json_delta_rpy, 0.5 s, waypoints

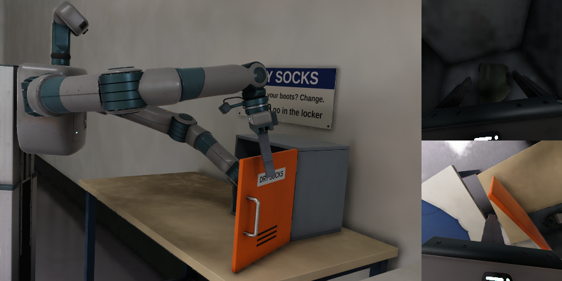R 733 -420 1085, 28 -1 -96, 2 100 0, 0. L 884 36 840, 72 32 -61, 40 -92 0, 122. Base. Camera 507 -1552 1308, 5 99 -13, 100 -5 6

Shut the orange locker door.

{"right": {"position": {"x": 0.1, "y": 0.2, "z": -0.2}}, "left": {"position": {"x": -170.8, "y": -74.8, "z": 48.2}, "rotation": {"roll": -0.4, "pitch": 0.1, "yaw": 0.0}}}
